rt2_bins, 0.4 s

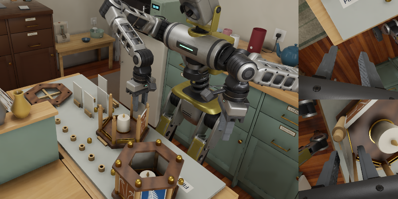R 367 16 114, 0 0 -100, 100 0 0, 32. L 366 397 231, 0 -1 -100, -65 -76 0, 38. Base. Camera 1009 726 735, -60 -61 -52, -75 66 8

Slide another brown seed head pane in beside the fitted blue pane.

0 128 112 169 128 128 128 181 128 128 128 128 128 128 168 128 128 128
